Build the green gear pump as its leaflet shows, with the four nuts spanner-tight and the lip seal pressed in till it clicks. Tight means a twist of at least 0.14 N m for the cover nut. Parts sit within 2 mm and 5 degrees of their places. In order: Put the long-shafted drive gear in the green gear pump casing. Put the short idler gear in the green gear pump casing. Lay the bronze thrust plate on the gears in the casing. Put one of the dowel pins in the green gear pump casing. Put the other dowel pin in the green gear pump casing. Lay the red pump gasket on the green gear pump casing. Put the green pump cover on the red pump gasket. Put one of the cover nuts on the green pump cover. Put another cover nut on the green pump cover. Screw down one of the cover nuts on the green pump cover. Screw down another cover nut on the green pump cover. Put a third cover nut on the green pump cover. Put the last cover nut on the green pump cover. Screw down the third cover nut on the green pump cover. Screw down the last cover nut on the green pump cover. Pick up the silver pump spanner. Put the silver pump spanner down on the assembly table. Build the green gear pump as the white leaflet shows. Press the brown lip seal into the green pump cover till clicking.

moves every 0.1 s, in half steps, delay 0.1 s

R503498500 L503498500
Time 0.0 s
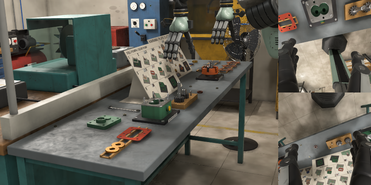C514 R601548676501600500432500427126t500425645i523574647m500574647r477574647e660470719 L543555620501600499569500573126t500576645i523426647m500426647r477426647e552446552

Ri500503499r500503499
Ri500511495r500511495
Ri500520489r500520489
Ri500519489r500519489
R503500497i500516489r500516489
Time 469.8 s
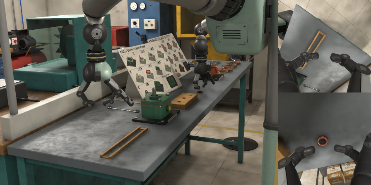C514 R580621730500600499561500579040t500470629i523598633m500528630r477603629e637505715 L467583531500600500400500493024t500522629i523398629m500480630r477399631e495487468

R503516497
hold
Ri500503498
hold
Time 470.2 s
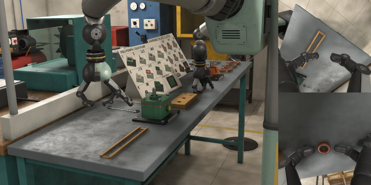C514 R579626730500600500561500579040t500470629i523599633m500528630r477603629e635506715 L467583531500600500400500493024t500522629i523398629m500480630r477399631e495487468

Ri500503497
Ri500503497
R500498500i500502498
R500498500i500501499
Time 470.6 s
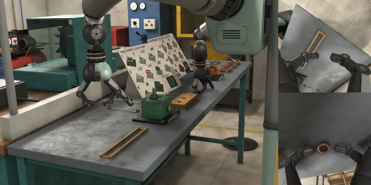C514 R579626730500600499561500579040t500470629i523601630m500528630r477603629e635506715 L467583531500600500400500493024t500522629i523398629m500480630r477399631e495487468

hold
hold
Rt500504500m500497500
Rt500505500m500495500
Rt500505500
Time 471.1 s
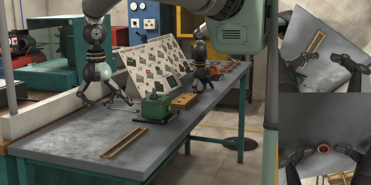C514 R579626730500600499561501579037t500472629i523603629m500526630r477603629e634506715 L467583531500600500400500493024t500522629i523398629m500480630r477399631e495487468

Rm500496500
Rt500503500m500496500
Rm500496500
Rt500503500m500496500
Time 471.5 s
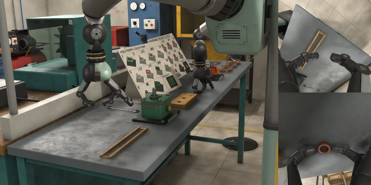C514 R579626730500600499561501579028t500475629i523603629m500521630r477603629e634506715 L467583531500600500400500493024t500522629i523398629m500480630r477399631e495487468

Rt500499500m500499500
Rt500501499i500498502m500497498r500498502
R500500500t500503498i500494505m500494497r500494505
Ri500494505r500494505
R500500497t500505498i500494505m500493498r500494505
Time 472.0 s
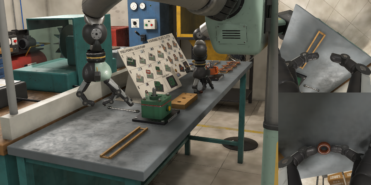C514 R579626730500600499561501579026t500476629i523601631m500520630r477601631e634506715 L467583531500600500400500493024t500522629i523398629m500480630r477399631e495487468

Ri500494505r500494505
Ri500494505r500494505
Ri500494505r500493506
Ri500494505r500491506
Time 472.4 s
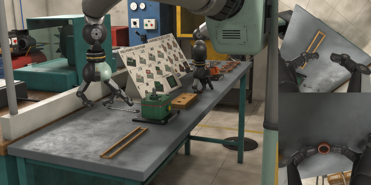C514 R579626730500600500561500579025t500477628i523598633m500519630r477598633e634506716 L467583531500600500400500493024t500522629i523398629m500480630r477399631e495487468

hold
Ri500492506r500494505
hold
Rr500493505
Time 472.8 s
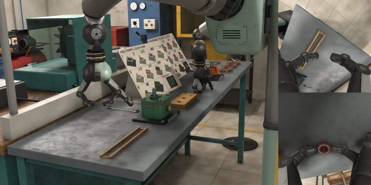C514 R579626730501600501561499579025t500477628i523596635m500519630r477596635e634506716 L467583531500600500400500493024t500522629i523398629m500480630r477399631e495487469

hold
R502496499498500501500
R500490497
R499484496497500503500t500504499r500493504
R501476494i500497502r500494504
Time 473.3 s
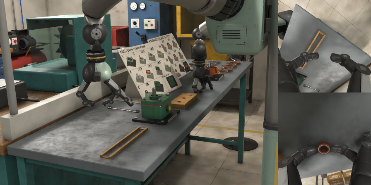C514 R579625730501600501561498579025t500477628i523592638m500519630r477591638e634506715 L467583531500600500400500493024t500522629i523398629m500480630r477399631e495487468

R489468478498506501500r500494503
R466464443498514501500
R449464418501520502500
R442466410501524502500i500499500r500496502
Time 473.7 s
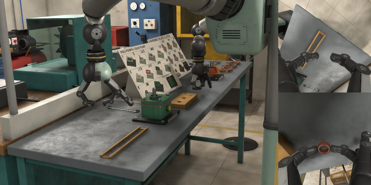C514 R575619724500600500565500576025t500477629i523589640m500519630r477583643e636505715 L467583531500600500400500493024t500522629i523398629m500480630r477399631e495487468

R445468411500524500500
R444466409499524498500i500498501r500496502
R446468412500522500500i500495503
R445468411498522501500
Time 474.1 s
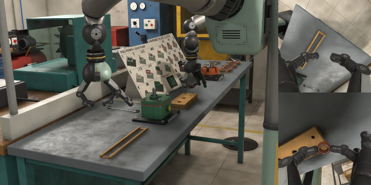C514 R563612705500600500577500563025t500477629i523587641m500519630r477580644e627504717 L467583531500600500400500493024t500522629i523398629m500480630r477399631e495487468

R444466409498524501500
R445466411500524500500e403486504
R445468411500524500500e396482499
R445468411498524501500e393486489
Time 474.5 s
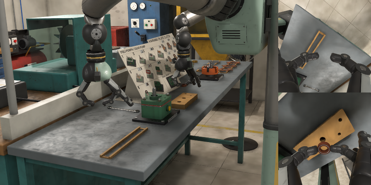C514 R551605685500600500587500549025t500477629i523583644m500519630r477579645e609503719 L467583531500600500400500493024t500522629i523398629m500480630r477399631e495487468

R445468411498524501500
R445466411500524500500e388480473 Le498500501
R445466408500524500500e382464462
R445466411500522500500e388454454
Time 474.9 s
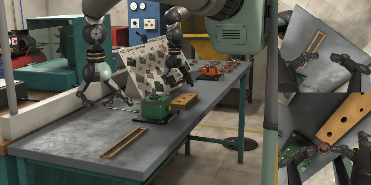C514 R539598666500600500595500532025t500477629i523582644m500519630r477579645e585499715 L467583531500600500400500493024t500522629i523398629m500480630r477399631e495487468

R445466411498522501500e396460445
R445468413498524501500e403456435
R446468412498524501500e410462431
R446466412500524500500e418468428
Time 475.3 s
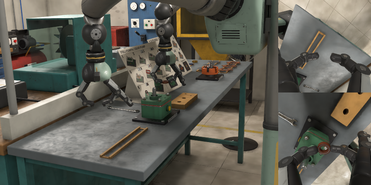C514 R528592648500600500598500518025t500477629i523582644m500519630r477579645e562489703 L467583531500600500400500493024t500522629i523398629m500480630r477399631e495487468

R454480424498520501500e432472429
R465506441498516501500e448488442
R478516464498510501500
R494510487
